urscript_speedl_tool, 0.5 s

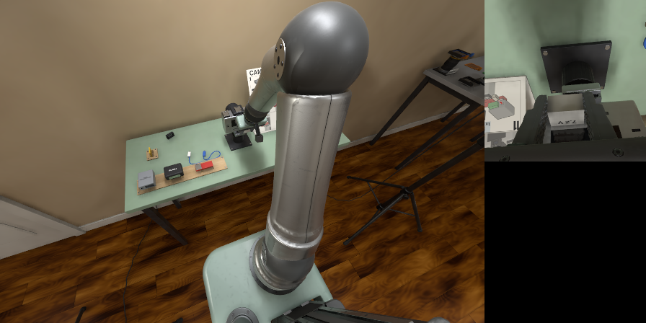R 18 550 574, -16 89 42, -94 0 -34, 37. Base. Camera 665, 0 81 59, 100 0 0

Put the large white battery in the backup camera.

speedl(in_tool([-0.023, 0.001, 0.011, 0.00, 0.00, 0.00]), a=5)
rq_move(192)
set_base([0.000, 0.000, 0.000])
